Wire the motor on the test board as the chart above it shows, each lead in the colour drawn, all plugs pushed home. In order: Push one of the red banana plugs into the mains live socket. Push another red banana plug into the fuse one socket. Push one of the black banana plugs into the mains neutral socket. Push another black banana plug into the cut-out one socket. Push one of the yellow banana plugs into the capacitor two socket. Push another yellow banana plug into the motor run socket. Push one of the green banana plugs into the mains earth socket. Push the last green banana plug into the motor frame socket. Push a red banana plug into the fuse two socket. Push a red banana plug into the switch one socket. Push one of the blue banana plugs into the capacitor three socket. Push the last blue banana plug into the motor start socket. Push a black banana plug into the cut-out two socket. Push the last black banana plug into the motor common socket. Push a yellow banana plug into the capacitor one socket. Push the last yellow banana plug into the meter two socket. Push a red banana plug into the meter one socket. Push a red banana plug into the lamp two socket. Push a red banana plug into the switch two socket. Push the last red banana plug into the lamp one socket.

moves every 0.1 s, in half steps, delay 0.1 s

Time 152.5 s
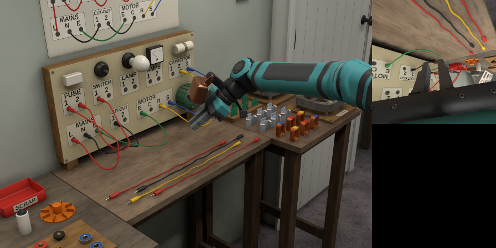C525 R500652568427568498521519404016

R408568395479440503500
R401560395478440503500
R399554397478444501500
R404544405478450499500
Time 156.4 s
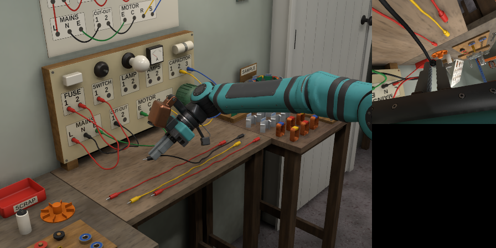C525 R473658538426560468533490406010

R522446590480568499500
R513456599480568501500
R501466604478568503500
R487476607478568505500
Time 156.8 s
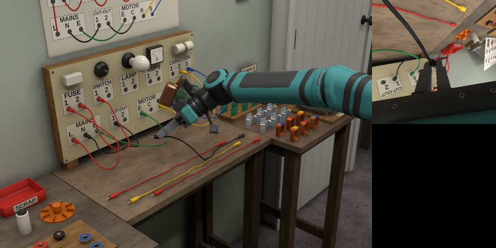C525 R477649553419559492494478403010

R473490608477566508500
R459506609478564510500
R442522607479560512500
R428538604482554513500
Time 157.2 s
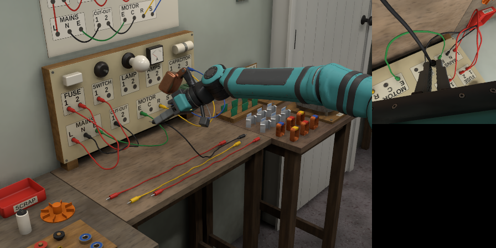C525 R474646572419556515459464416010

R417548599486542511500
R415550591490530510500
R421542577494520508500
R434530559
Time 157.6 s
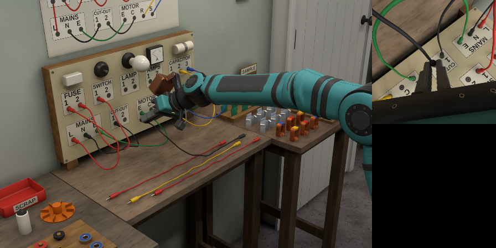C525 R461653589422554531441453434010

R456516538498506504500
R476506521
R490500510
hold
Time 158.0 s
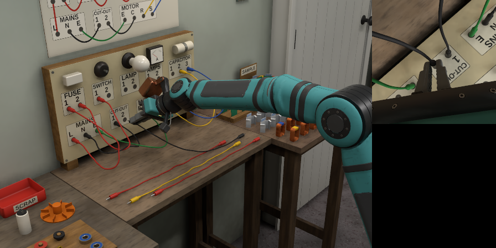C525 R452658598422552535439450438010

hold
hold
hold
R499498499
R496498501
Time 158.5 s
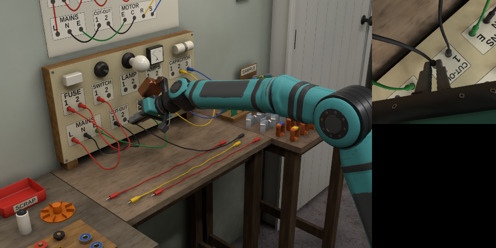C525 R452658598422552535439450438010

R493498504
R491498506
R490498507
R491496508
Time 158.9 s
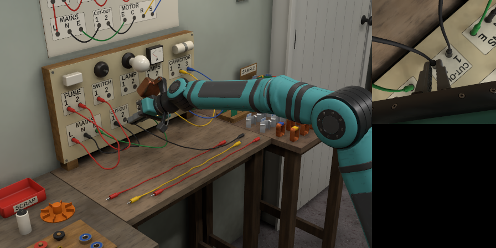C525 R450658599422552535439450438010

R491496508
R493496507
R490496507
R490498507501500501500
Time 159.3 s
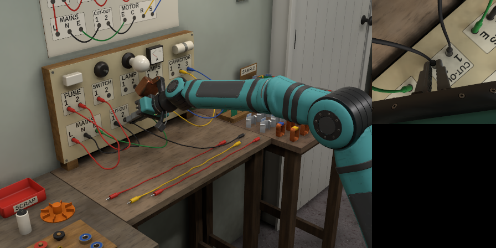C525 R449658601422552534439450438010

R487498510503502503500
R487498510
R486498511
R484498513
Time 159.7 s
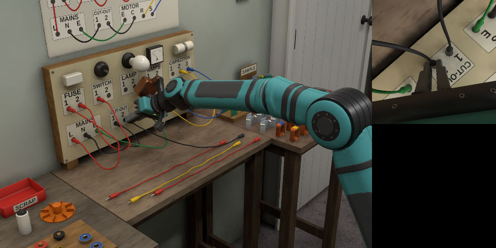C525 R448658602422552535439450438010

R484498513
hold
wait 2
R494498503
R500496497501500501500
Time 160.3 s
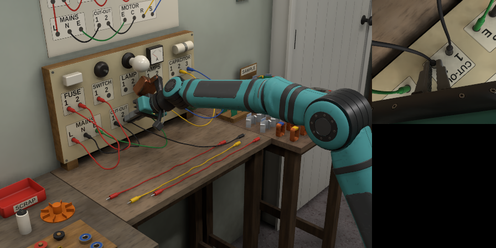C525 R447658602422552534439450438010

hold
R500496497500500500510
R500496497500500500509
hold
